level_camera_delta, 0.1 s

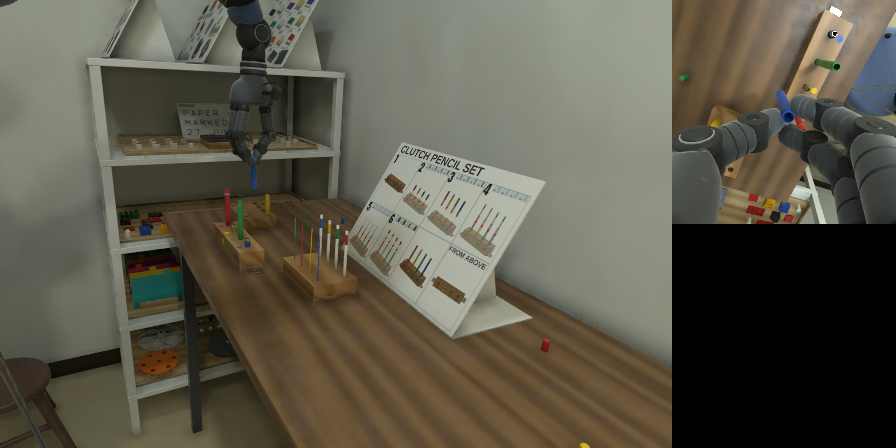R -187 188 1032, -1 100 -7, -66 -6 -75, 0, tips 0 -11 176, 15 14 179, -15 6 176. Base. Camera 412, 2 32 95, 100 -5 0

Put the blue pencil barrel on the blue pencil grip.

R502492445497500502500t500505498i500491497m500500500 B500500500
